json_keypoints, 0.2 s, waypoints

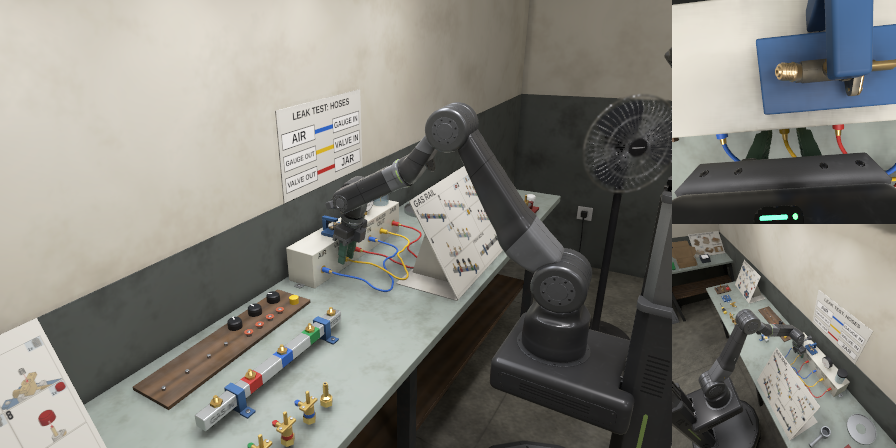R 678 -10 52, 22 0 -98, 0 -100 0, 34. Base. Camera -152 1133 742, 56 -74 -38, -81 -59 -5
{"arm": {"points": [651.8, -10.2, 169.1, 677.8, 17.2, 52.1, 677.7, -37.1, 51.9]}, "base": [0.0, 0.0, 0.000]}

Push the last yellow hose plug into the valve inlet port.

{"arm": {"points": [652.2, -10.7, 179.2, 677.6, 17.2, 62.1, 678.0, -37.1, 61.9]}, "base": [0.3, -0.1, 0.000]}
